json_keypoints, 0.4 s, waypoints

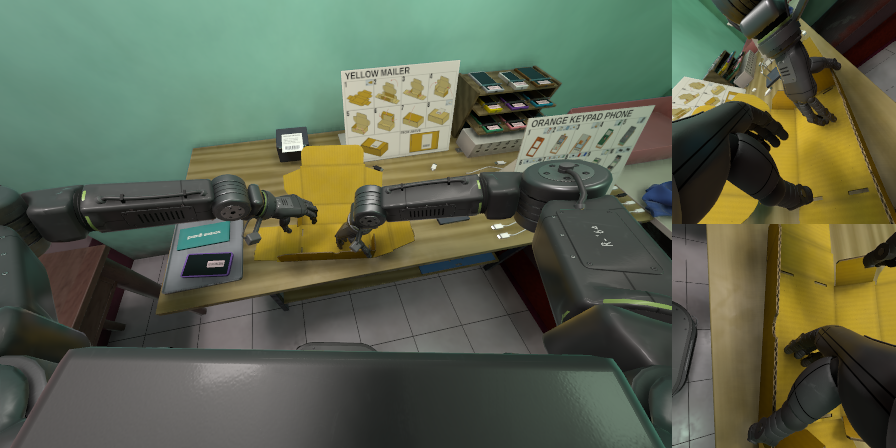R 404 -48 37, -22 -36 -91, 49 76 -42, 81, tips 14 -6 103, 18 89 104, 2 95 104, -10 90 103, -23 87 86. L 439 98 110, 9 -10 -99, -40 91 -13, 55, tips 13 -5 105, 17 -73 105, 4 -73 105, -10 -74 102, -24 -75 92. Base. Head 1 57. Camera 123 1 608, 54 1 -84, 1 -100 0
{"right": {"points": [430.3, -4.8, 145.4, 379.2, -86.5, 57.9, 428.4, -9.7, 15.4], "thumb": [13.9, -6.2, 103.4], "index": [18.1, 89.2, 103.8], "middle": [2.2, 94.9, 104.0], "ring": [-10.4, 89.9, 102.5], "little": [-23.2, 86.7, 86.4]}, "left": {"points": [427.9, 110.4, 228.5, 424.3, 131.8, 104.7, 454.0, 63.9, 114.6], "thumb": [12.9, -5.4, 104.6], "index": [17.3, -73.0, 105.4], "middle": [3.5, -72.7, 105.1], "ring": [-10.2, -73.7, 102.4], "little": [-23.5, -74.8, 91.6]}, "base": [0.0, 0.0, 0.000], "head": [0.015, 0.997]}

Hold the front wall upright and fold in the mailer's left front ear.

{"right": {"points": [430.3, -4.3, 138.0, 377.4, -87.3, 52.9, 425.6, -11.3, 8.2], "thumb": [11.9, -6.2, 103.4], "index": [18.1, 88.9, 104.1], "middle": [3.9, 93.1, 105.3], "little": [-23.5, 87.2, 85.8]}, "left": {"points": [343.2, 183.6, 214.5, 354.9, 177.7, 89.4, 409.9, 135.9, 119.2], "thumb": [13.0, -5.1, 104.6], "index": [17.3, -73.2, 105.4], "middle": [3.6, -72.9, 105.1], "ring": [-10.7, -73.7, 102.4]}, "head": [0.013, 0.997]}
